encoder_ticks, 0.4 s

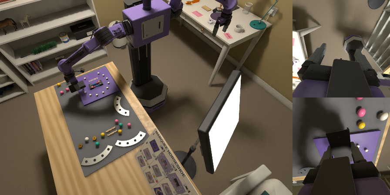R joints 126 31 -76 97 77 -66 -7, 165 -696 107, 0 -1 -100, -100 -1 0, 57. L joints 160 -16 -37 105 50 -82 -19, 438 391 307, 0 0 -100, 0 -100 0, 94. Torso joints 738. Base. Camera 1102 -620 1060, -49 27 -83, 52 86 -3
3478,2400,1178,3154,2928,1292,1964,57,3864,1867,1631,3246,2612,1120,1834,94,738,0,0,2048

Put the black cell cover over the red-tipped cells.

3509,2223,1219,3449,2990,1398,1858,47,3865,1868,1631,3246,2613,1119,1835,94,738,0,0,2048
